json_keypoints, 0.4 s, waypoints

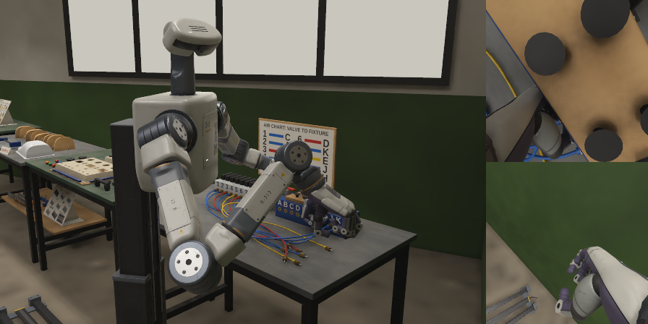R 500 -256 317, 0 0 -100, 100 0 0, 16, tips 17 25 106, 17 69 108, 6 44 74, -10 41 66, -22 40 60. L 465 574 33, 70 -36 -62, 53 -32 78, 1, tips 17 -35 106, 19 -58 107, 7 -45 63, -10 -43 56, -22 -42 51. Base. Camera 479 -1259 728, -19 96 -22, 98 20 0
{"right": {"points": [500.3, -255.2, 436.7, 482.2, -255.6, 316.7, 518.1, -255.7, 316.7], "thumb": [16.8, 25.4, 106.4], "index": [17.4, 68.7, 108.0], "middle": [5.9, 43.7, 74.4], "ring": [-9.8, 40.6, 66.0], "little": [-21.7, 39.5, 59.6]}, "left": {"points": [381.3, 617.3, 107.4, 470.5, 570.8, 41.2, 459.3, 577.5, 24.6], "thumb": [16.8, -35.3, 105.6], "index": [18.5, -57.7, 106.5], "middle": [6.5, -45.2, 63.0], "ring": [-10.0, -43.2, 55.6], "little": [-21.8, -41.6, 51.2]}, "base": [0.0, 0.0, 0.000]}

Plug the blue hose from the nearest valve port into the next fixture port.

{"right": {"points": [499.7, -256.1, 436.9, 481.6, -256.4, 316.9, 517.7, -256.5, 316.9], "thumb": [16.9, 24.6, 106.4], "index": [16.6, 68.7, 108.0], "middle": [5.9, 43.8, 74.5], "ring": [-9.9, 40.6, 65.5], "little": [-21.6, 39.5, 59.6]}, "left": {"points": [377.3, 613.9, 108.6, 466.5, 566.7, 42.9, 456.2, 573.3, 27.2], "thumb": [21.8, -58.9, 89.9], "index": [24.8, -33.3, 87.6], "middle": [6.6, -45.3, 63.0], "ring": [-10.2, -43.5, 55.4], "little": [-21.3, -41.6, 51.2]}, "base": [0.1, -0.1, 0.000]}
